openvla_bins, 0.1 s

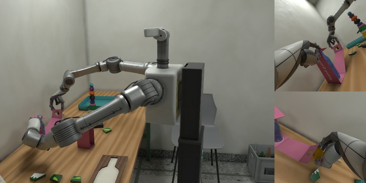R -549 128 1805, 10 98 19, -97 5 24, 39, tips 14 22 134, 26 78 135, 7 78 135, -11 47 60. L -584 217 1547, -20 38 90, 19 92 -35, 0, tips 27 -85 102, 31 -119 131, 5 -44 70, -11 -40 64. Base. Camera 1494, -1 -97 -26

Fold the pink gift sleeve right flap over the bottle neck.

123 121 112 130 127 130 60 128 128 128 128 128 128 128 128 128 128 128 128 128 128 128 128 128 128 0 128 128 128 128 128 128 128 128 128 128 128 128 128 128 128
